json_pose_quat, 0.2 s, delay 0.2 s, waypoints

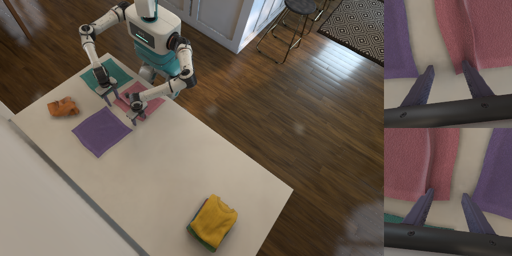R 499 47 828, -3 10 -99, 100 -1 -3, 60. L 498 266 827, -3 -10 -99, -100 0 3, 60. Base. Camera 944 901 2128, -42 -23 -88, -61 79 9
{"right": {"position": [0.499, 0.047, 0.828], "rotation": [0.047, -0.709, -0.704, -0.026], "gripper": 0.060}, "left": {"position": [0.498, 0.266, 0.827], "rotation": [0.047, 0.705, -0.707, 0.025], "gripper": 0.060}, "base": [0.000, 0.000, 0.000]}

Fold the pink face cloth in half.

{"right": {"position": [0.498, 0.048, 0.834], "rotation": [0.044, -0.709, -0.704, -0.030]}, "left": {"position": [0.497, 0.266, 0.832], "rotation": [0.051, 0.704, -0.708, 0.027]}, "base": [0.000, 0.000, -0.001]}
